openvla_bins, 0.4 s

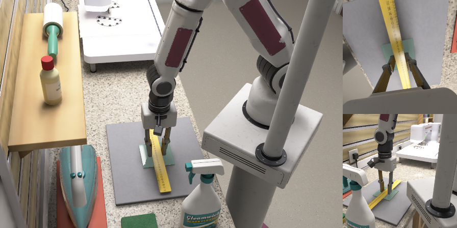R -47 114 1288, -7 75 66, -98 9 -20, 33. Camera 1719, 6 -75 -66

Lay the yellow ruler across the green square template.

128 128 128 128 128 128 98
